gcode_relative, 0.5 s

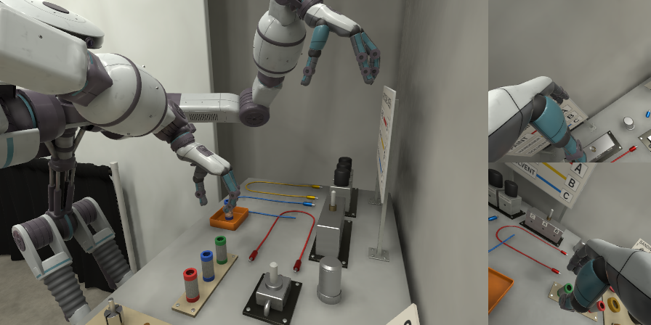R 544 67 1025, 0 1 -100, 100 5 0, 60, tips 21 18 153, 30 98 154, 6 98 154. L 819 204 1334, 0 0 -100, -100 0 0, 119, tips 22 14 152, 30 -130 154, 6 -130 154. Base. Camera 940 -489 1334, -46 84 -29, 88 47 -4

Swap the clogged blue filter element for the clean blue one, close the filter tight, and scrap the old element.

T1 G91 G1 X34.9 Y-81.5 Z-18.5 A-0.1 B0.0 C-17.8 S60.0
